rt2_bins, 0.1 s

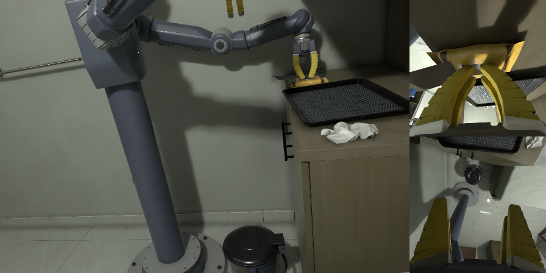R 450 -276 1228, 0 0 -100, -17 -98 0, 110. L 753 -41 928, -10 -36 -93, 96 -27 0, 11. Camera 269 -1250 1252, 2 93 -37, 98 -9 -18

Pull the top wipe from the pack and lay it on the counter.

0 128 128 128 128 128 128 0 128 128 128 128 128 128 237
